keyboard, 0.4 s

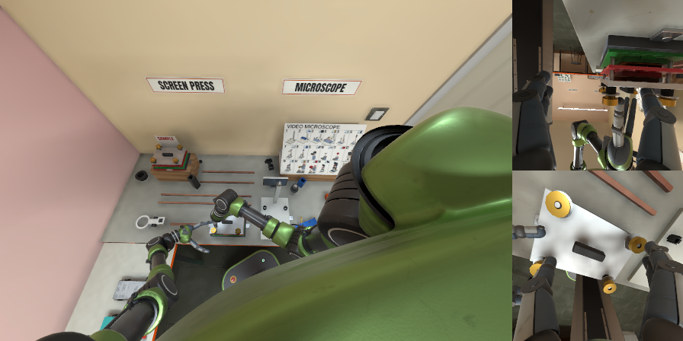R -150 905 252, 14 99 10, 85 -17 50, 126, tips 0 -71 147, 12 74 147, -12 74 146. L -249 949 174, 92 40 -1, 3 -3 100, 126, tips 0 74 146, 12 -74 147, -12 -74 147. Base. Camera 1021, 0 85 52, 100 0 0

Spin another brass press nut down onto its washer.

R> a15 s16 thumb 0 -2 -1 L> d1 r1 x1 B -1 0 0.0
